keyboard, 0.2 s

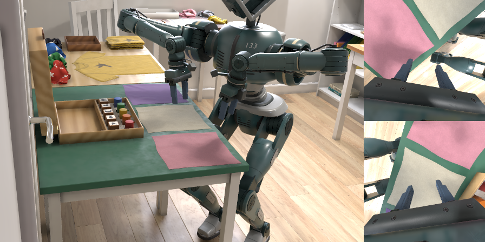R 33 661 1690, 14 98 -11, -59 0 -81, 58. L 204 661 1568, -15 98 10, 59 1 81, 59. Base. Camera 1525, 2 41 91, 100 -6 0

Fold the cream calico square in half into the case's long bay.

B 3 5 -3.0
